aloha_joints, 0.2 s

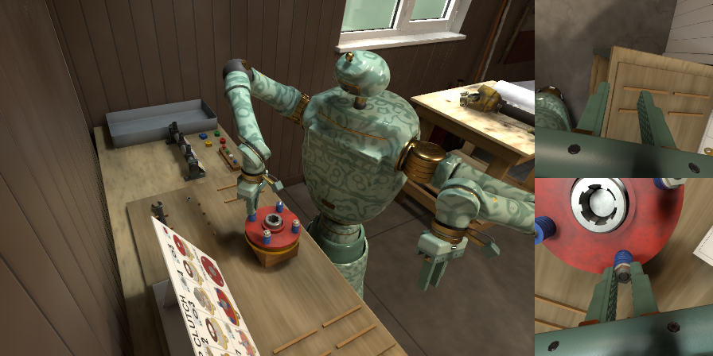R joints 138 16 -128 99 146 -74 155, 485 -81 170, 0 0 -100, 95 32 0, 16. L joints 97 89 -66 132 127 -121 -27, 400 413 220, 31 15 -94, 91 -35 24, 32. Torso joints 265. Base. Camera 988 414 832, -60 -52 -61, -69 72 5
[1.689, 1.556, -1.143, 2.296, 2.209, -2.118, -0.475, 0.29, 2.402, 0.278, -2.235, 1.733, 2.547, -1.300, 2.697, 0.15, 0.265, 0.000, 0.000, 0.000]

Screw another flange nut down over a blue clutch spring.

[1.689, 1.556, -1.143, 2.297, 2.209, -2.117, -0.475, 0.29, 2.401, 0.277, -2.235, 1.732, 2.546, -1.299, 2.697, 0.25, 0.265, 0.000, 0.000, 0.000]
